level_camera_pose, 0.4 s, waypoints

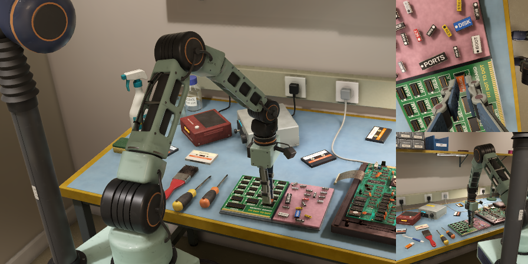R 109 945 1365, -1 100 -1, -41 -1 -91, 13. Base. Camera 1815, -5 46 89, 99 10 0
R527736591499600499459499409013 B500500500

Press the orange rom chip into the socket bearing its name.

R527739591499600499459499409000
